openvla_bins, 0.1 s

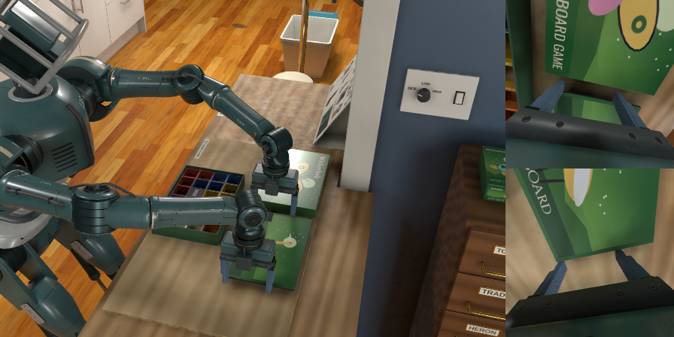R -12 254 1282, -3 82 58, 97 16 -19, 90. L 56 103 1492, -1 80 60, 97 16 -19, 90. Base. Camera 992, 1 -81 -58

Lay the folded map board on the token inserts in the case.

128 124 125 128 128 128 209 128 123 125 128 128 128 209 128 128 128
